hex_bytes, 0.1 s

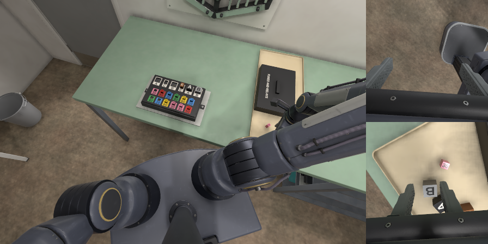R 405 675 260, 0 100 0, 58 0 81, 41. L -496 388 16, 0 100 0, 94 0 35, 110. Base. Head -15 66. Camera 745, 0 91 41, 100 0 0

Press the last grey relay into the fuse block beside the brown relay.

7B981082D804806809A02800800800800800800000800800800800800
